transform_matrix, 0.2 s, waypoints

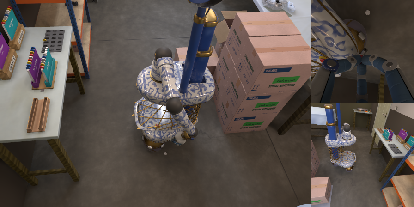R -26 295 312, 36 -24 -90, 56 83 1, 0, tips 0 -10 145, 7 3 145, -7 3 146. Base. Camera 304 1096 1915, -12 -58 -80, -99 12 6
matrix: -0.745 0.561 0.360 -0.026 0.510 0.827 -0.235 0.295 -0.430 0.008 -0.903 0.312; gripper: 0.000; thumb: 0.000 -0.010 0.145; index: 0.007 0.003 0.145; middle: -0.007 0.003 0.146
base: 0.000 0.000 0.000

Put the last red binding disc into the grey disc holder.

matrix: -0.754 0.562 0.340 -0.031 0.514 0.827 -0.227 0.307 -0.409 0.003 -0.913 0.330; gripper: 0.013; thumb: 0.001 0.014 0.129; index: -0.006 -0.014 0.133; middle: 0.005 -0.014 0.134
